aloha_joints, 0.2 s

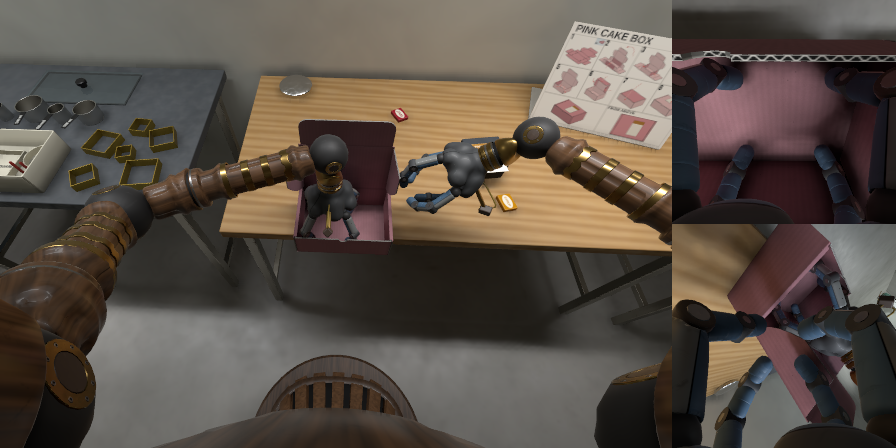R joints 70 69 -102 108 108 -57 -60, 595 -163 155, 1 75 -66, 4 66 75, 50, tips 0 -39 174, 33 0 172, 0 31 172, -33 0 172. L joints 36 55 -97 106 55 -93 27, 567 38 20, 0 0 -100, -71 70 -1, 119, tips 0 70 179, 70 0 178, 0 -69 179, -69 1 178. Torso joints 361. Base. Camera 99 0 810, 51 3 -86, 5 -100 0
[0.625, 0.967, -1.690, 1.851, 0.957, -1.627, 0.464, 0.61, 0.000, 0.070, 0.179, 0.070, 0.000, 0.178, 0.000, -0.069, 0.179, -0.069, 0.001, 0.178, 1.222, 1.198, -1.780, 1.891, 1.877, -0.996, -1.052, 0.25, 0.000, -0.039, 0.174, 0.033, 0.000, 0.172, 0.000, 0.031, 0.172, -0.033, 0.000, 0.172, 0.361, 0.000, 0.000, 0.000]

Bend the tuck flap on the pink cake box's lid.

[0.621, 0.958, -1.704, 1.828, 0.948, -1.612, 0.456, 0.63, 0.000, 0.070, 0.179, 0.070, -0.001, 0.180, -0.001, -0.073, 0.180, -0.071, -0.002, 0.181, 1.209, 1.332, -1.734, 1.938, 1.890, -1.035, -0.882, 0.07, 0.000, -0.021, 0.167, 0.010, 0.000, 0.162, 0.000, 0.009, 0.162, -0.010, 0.000, 0.162, 0.361, 0.000, 0.000, 0.000]
